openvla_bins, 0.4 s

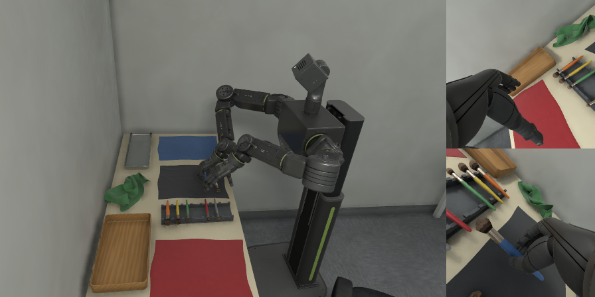R -87 149 1640, -7 86 50, -98 2 -17, 11, tips 13 26 104, 18 49 106, 4 49 104, -10 46 103, -23 45 92. L -16 138 1264, -7 85 52, 97 -6 22, 81, tips 13 10 103, 18 -89 104, 3 -90 105, -11 -90 102, -24 -88 86. Base. Camera 1069, 7 -85 -52

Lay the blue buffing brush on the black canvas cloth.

137 104 181 125 128 127 0 127 127 128 128 126 127 128 128 128 128 127 127 128 128 128 128 128 128 128 128 128 255 128 128 128 128 128 128 128 128 128 128 128 128 128 128 128 128 128 128
